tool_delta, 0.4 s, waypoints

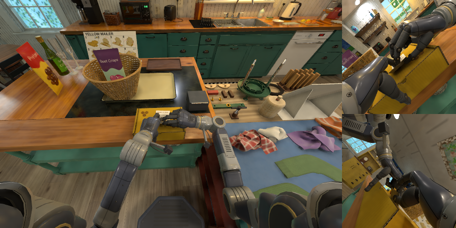R -21 473 348, -87 44 22, -48 -86 -19, 17, tips 15 31 124, 24 63 125, 6 64 125, -10 40 66, -21 39 60. L -68 512 340, 5 91 41, -19 41 -89, 96, tips 15 12 123, 24 -104 125, 7 -106 125, -10 -40 66, -21 -39 60. Base. Head 0 49. Camera 578, 0 76 65, 100 0 0

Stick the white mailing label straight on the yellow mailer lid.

R500499501500500500503t499497500i500500500m500500499r500500499l500500500 L499503503498500500500t500500500i500497498m499506501l500500500 B500500500 E500500
